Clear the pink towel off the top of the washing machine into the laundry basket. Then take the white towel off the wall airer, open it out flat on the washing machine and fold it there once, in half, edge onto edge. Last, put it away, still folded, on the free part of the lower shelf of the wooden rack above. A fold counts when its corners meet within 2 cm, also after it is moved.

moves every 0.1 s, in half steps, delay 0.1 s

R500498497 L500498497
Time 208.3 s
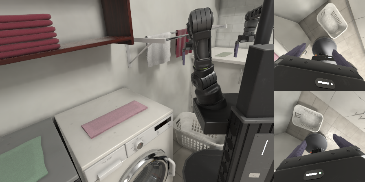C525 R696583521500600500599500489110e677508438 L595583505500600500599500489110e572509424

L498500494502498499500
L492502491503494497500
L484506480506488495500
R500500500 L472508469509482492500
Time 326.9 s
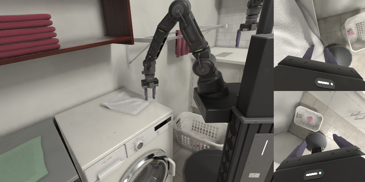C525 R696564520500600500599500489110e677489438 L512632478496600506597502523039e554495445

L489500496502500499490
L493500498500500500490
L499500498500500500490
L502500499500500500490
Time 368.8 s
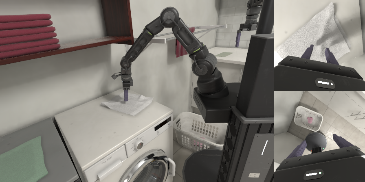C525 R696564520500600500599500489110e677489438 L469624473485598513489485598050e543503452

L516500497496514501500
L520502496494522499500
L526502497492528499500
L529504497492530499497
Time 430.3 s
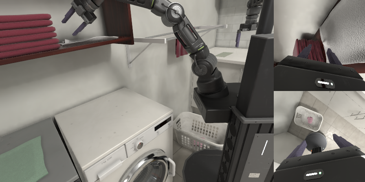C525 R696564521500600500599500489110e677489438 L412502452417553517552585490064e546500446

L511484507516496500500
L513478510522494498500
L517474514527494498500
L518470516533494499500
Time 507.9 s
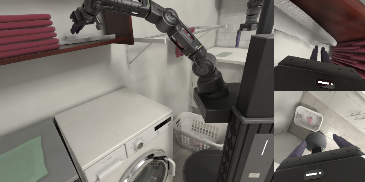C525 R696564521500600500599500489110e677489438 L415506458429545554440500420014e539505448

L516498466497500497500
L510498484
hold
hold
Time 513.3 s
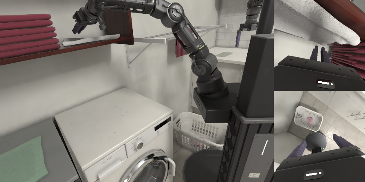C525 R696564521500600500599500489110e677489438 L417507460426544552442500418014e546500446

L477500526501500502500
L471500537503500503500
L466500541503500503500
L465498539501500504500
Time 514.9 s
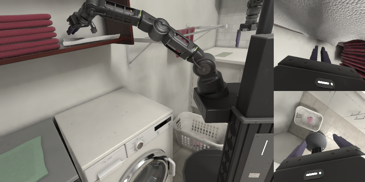C525 R696564521500600500599500489110e677489438 L401508477425539553442500418014e529515450

L503496497500500500518
L502496499
L500498500500498500529
hold
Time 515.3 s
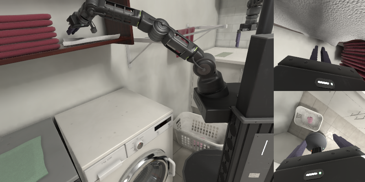C525 R696564521500600500599500489110e677489438 L401508477425540553443500418014e529516450

L500498497501498502540
L500498497501498502540
L502496499500500500540
L502498499500500500540
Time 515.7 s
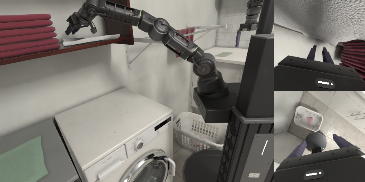C525 R696564521500600500599500489110e677489438 L401507477424539552444500417031e529515450

L500500500500498500540
L500496500500498500534
L502496499500498500537
L500498497
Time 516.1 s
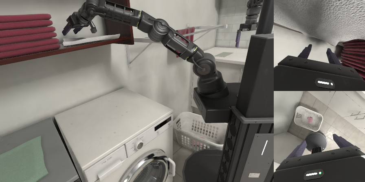C525 R696564521500600500599500489110e677489438 L400507477424539551444500417067e529516450

L502498499500500500525
L502498499
hold
L502498499
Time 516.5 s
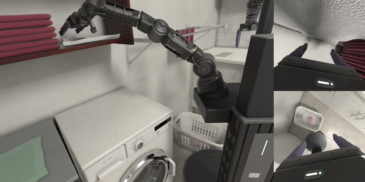C525 R696564521500600500599500489110e677489438 L400507477423539551445500417097e528517450

hold
hold
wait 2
L506496492500498500495
L511496486502498499483
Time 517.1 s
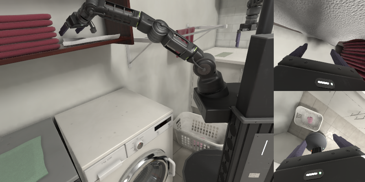C525 R696564521500600500599500489110e677489438 L400507477423539551445500417097e528517449

L518494475502498496500
L523494465502498496471
L527494460501498494500
L528492459501498494475
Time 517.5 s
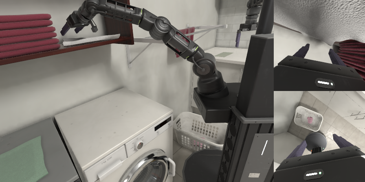C525 R696564521500600500599500489110e677489438 L403507472423540550446502416077e532513450

L527494457501498494500
L528494459502498493479e513488497
L528494459502496493500
L528492459502496493483
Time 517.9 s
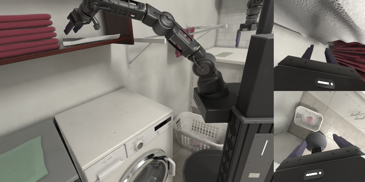C525 R696564521500600500599500489110e677489438 L408506463425543549448506415043e535509449

L525494458504496492500
L517496455505492491488
L508500452510488487500
L499504452514482486492
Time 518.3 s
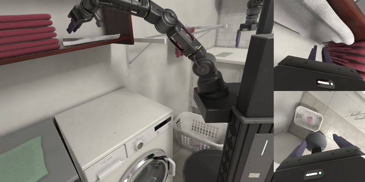C525 R696564521500600500599500489110e677489438 L413505453425547547453513413017e537507445

L494506451517478483500
L492506452519478482497
L489506452520478484500
L490506456517480486495
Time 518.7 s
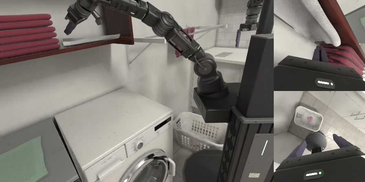C525 R696564521500600500599500489110e677489439 L411507442425551541471530409002e532511440

L495504468512486490500
L499500480508492494500
L501498492503496497500
hold
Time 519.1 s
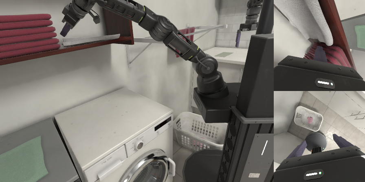C525 R696564520500600500599500489110e677489439 L410508436425553539482539410000e529514436

hold
L503498497
hold
hold
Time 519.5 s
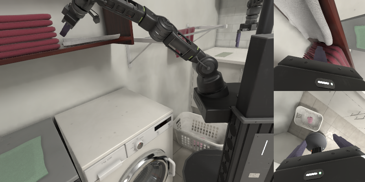C525 R696564521500600500599500489110e677489438 L410508436424553538482540410000e529514436

hold
L510496497500500500510
L522494492498502501500e521476514
L538490490495506504500e542458517
L554488487493508504519e555450517
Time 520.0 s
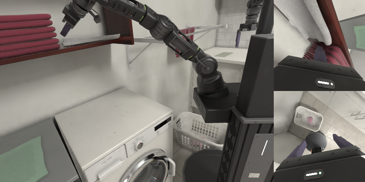C525 R696564521500600500599500489110e677489438 L411507435424553539481539410000e532511437

L569488483491510505500e566446511
L575488478488510505516
L578488475488510505500
L579492477488512505513
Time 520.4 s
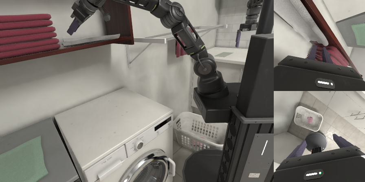C525 R696564521500600500599500489110e677489438 L425505431425552540473532409028e547499439

L577498481488512505500
L576502482488512505515
L577504486487514503500
L578508488487514503516e568488478
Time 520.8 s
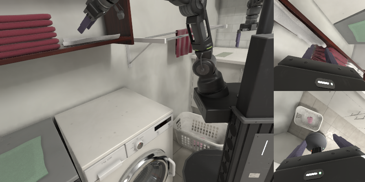C525 R696564520500600500599500489110e677489438 L442505427426552543464523410050e567491430

L576510489487516506500
L576510489487516506516
L575510488487514503500
L574510489487514503512
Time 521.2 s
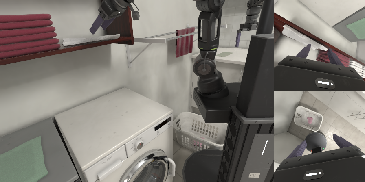C525 R696564520500600500599500489110e677489438 L458507424429554545453511413075e583489425

L565508491490514503500
L555508491493512504503
L539506494494508502500
L523502497496506501500
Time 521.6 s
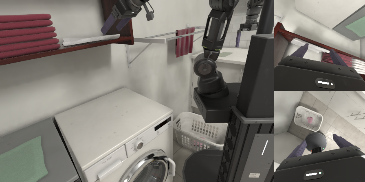C525 R696564520500600500599500489110e677489438 L474509422432555548444502417090e597490422

L512502498
hold
hold
L500498500
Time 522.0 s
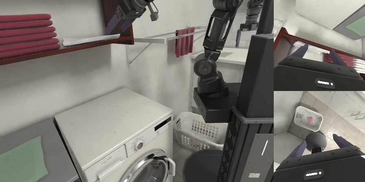C525 R696564520500600500599500489110e677489438 L476510421432556548442501418090e597490421

hold
hold
hold
hold
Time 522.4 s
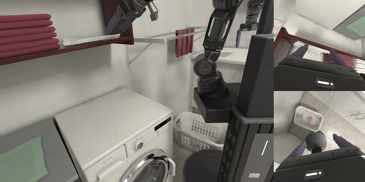C525 R696564520500600500599500489110e677489438 L476510421432556548442501418090e597490421

hold
hold
hold
hold
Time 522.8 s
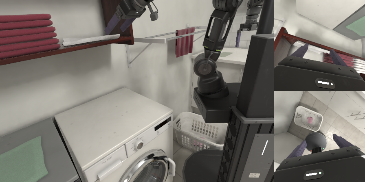C525 R696564520500600500599500489110e677489438 L476510421432556548442501418090e597490421

done
